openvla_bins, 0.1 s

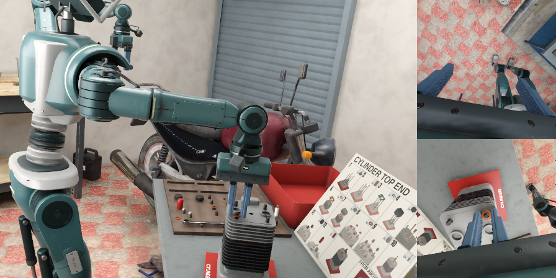R 62 155 967, -11 96 26, -99 -12 1, 17. L -358 -300 1806, -11 96 26, 56 28 -78, 110. Base. Camera 592, 12 -96 -26

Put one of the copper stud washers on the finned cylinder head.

128 130 128 128 128 128 0 128 128 128 128 128 128 255 128 128 128
